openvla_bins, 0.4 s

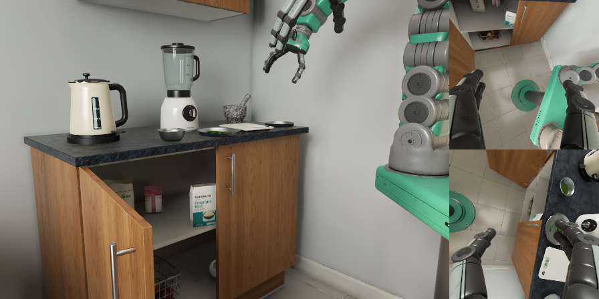R 201 -272 1243, -47 88 1, -79 -43 44, 98, tips 0 -57 148, 12 58 148, -12 58 148. L 169 -231 702, 1 69 73, 90 -32 29, 126, tips 0 75 145, 12 -74 147, -12 -74 147. Camera 578, 0 -98 -18

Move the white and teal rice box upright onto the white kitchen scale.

93 160 126 127 181 139 189 128 131 129 128 128 128 128 128 128 128 128 128 128 128 128 255 128 128 128 128 128 128 128 128 128
